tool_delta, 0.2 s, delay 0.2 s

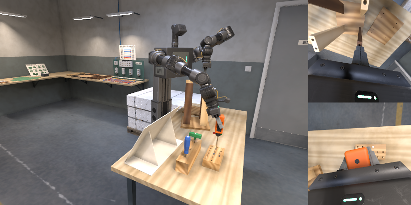R 392 418 904, 42 90 -14, -31 0 -95, 42. L 440 223 1469, 0 100 -1, 31 1 95, 0. Base. Camera 636, 0 30 95, 100 -1 0

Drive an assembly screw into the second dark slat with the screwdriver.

R496499506500500500490 L500501500500500500505 B500500500
